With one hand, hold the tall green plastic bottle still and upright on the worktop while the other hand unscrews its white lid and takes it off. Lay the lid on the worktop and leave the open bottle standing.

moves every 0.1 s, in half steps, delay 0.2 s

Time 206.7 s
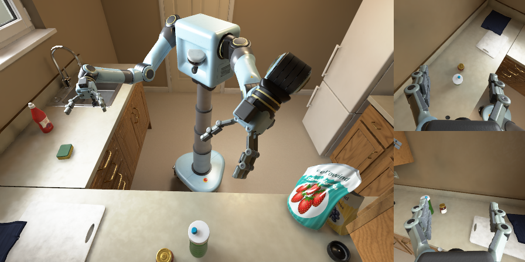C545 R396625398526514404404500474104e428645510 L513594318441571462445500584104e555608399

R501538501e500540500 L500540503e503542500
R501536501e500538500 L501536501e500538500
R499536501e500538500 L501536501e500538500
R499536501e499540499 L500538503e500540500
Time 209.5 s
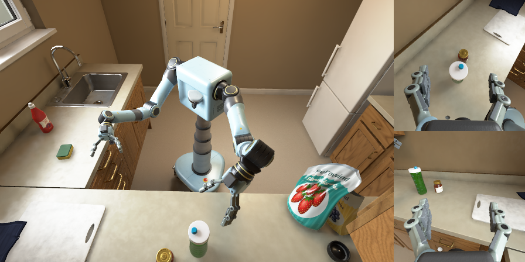C545 R396690398526514404404500474104e428712509 L513658318441571461445500584104e556673397

R501540501e500546497 L501540501e500544497
R501540501e500546497 L501540501e500544497
R500540500e500546497 L501540501e502544496
R500540500e500546497 L500540503e502544496
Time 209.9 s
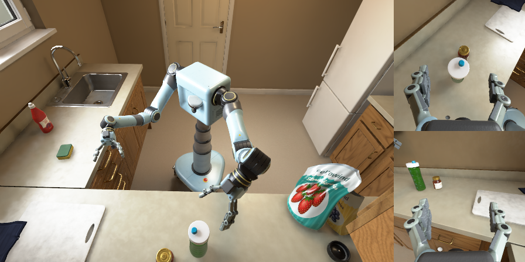C545 R396699398526514404404500474104e428722508 L513668318441571462445500584104e556683396

R501538501e500546497 L501538501e500542497
R501532501e499544496 L501532501e497538494
R501524501e497542494 L501524501e493534495
R501518501e499530496 L500518503e496526496
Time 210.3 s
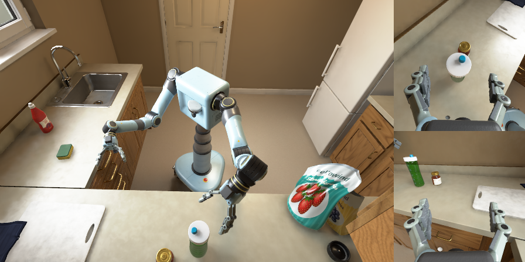C545 R396708398526514404404500474104e428732508 L513677318441571461445500584104e556693395

R501512501e500518497 L499512501e499516499
Re501508499 L501504501e500508500
hold
hold
